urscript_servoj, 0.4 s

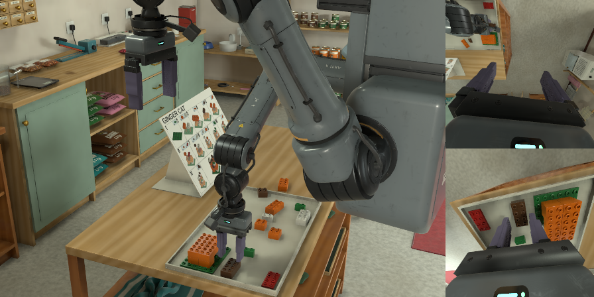R joints 98 0 -124 100 -55 2 -90, 386 13 63, 0 0 -100, 99 14 0, 40. L joints 161 23 -138 96 -80 60 139, 440 230 533, 0 0 -100, 0 100 0, 94. Torso joints 779. Base. Camera -202 997 831, 49 -78 -38, -85 -53 0
servoj([1.7107, 0.0023, -2.1719, 1.7443, -0.9604, 0.0425, -1.5700]) # right
rq_move(148) # right
servoj([2.8167, 0.4069, -2.4081, 1.6821, -1.4041, 1.0476, 2.4324]) # left
rq_move(0) # left
set_torso([0.779])
set_base([0.000, 0.000, 0.0000])

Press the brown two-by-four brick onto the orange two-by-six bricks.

servoj([1.6868, -0.0046, -2.1880, 1.7230, -0.9481, 0.0273, -1.5809]) # right
set_base([0.000, 0.000, -0.0002])
